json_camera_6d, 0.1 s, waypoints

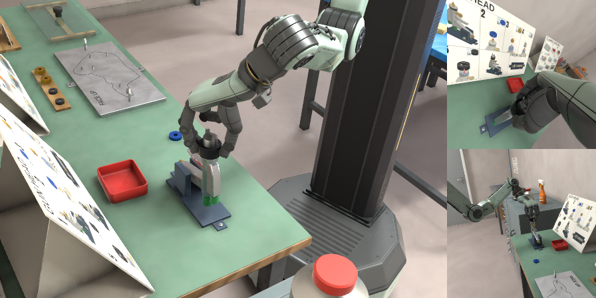R -25 -6 973, -4 80 60, -93 -25 27, 36, tips 20 28 148, 31 84 150, 8 84 149, -13 49 76. Base. Camera 747, 5 -80 -60
{"arm": {"position": [-0.025, -0.006, 0.973], "rotation": [-0.365, 0.544, -0.755, -0.930, -0.252, 0.268], "gripper": 0.036, "thumb": [0.020, 0.028, 0.148], "index": [0.031, 0.084, 0.150], "middle": [0.008, 0.084, 0.149], "ring": [-0.013, 0.049, 0.076]}, "base": [0.000, 0.000, 0.000]}

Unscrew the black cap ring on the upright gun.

{"arm": {"position": [-0.025, -0.007, 0.973], "rotation": [0.279, 0.584, -0.762, -0.959, 0.131, -0.252], "gripper": 0.022, "thumb": [0.021, 0.048, 0.145], "index": [0.030, 0.074, 0.148], "middle": [0.008, 0.075, 0.147], "ring": [-0.013, 0.049, 0.072]}, "base": [0.001, 0.000, 0.000]}
